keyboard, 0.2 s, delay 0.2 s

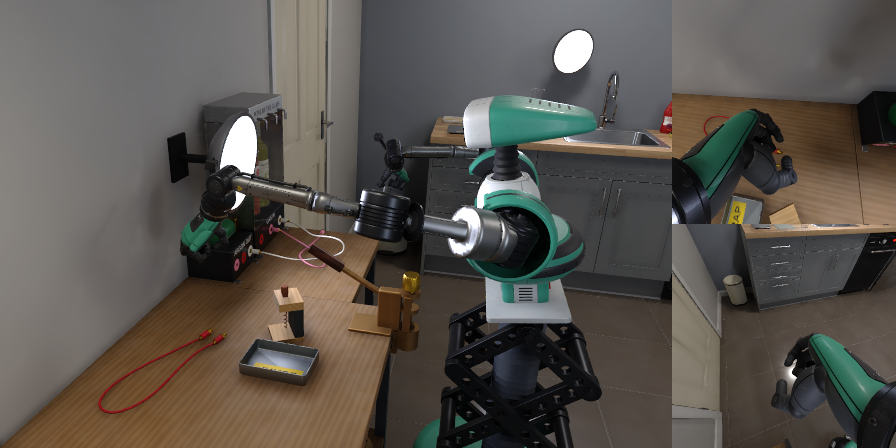R 191 600 1900, -41 85 33, 76 12 64, 12, tips 17 28 106, 17 66 108, 7 43 74, -10 40 66, -21 39 59. L -281 524 1137, 21 86 46, 91 -34 22, 12, tips 18 -28 107, 17 -66 107, 6 -43 74, -10 -40 66, -21 -39 60. Base. Camera 720, 1 37 93, 100 -2 0

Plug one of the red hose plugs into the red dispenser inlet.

L> d1 f32 s21 e8 j4
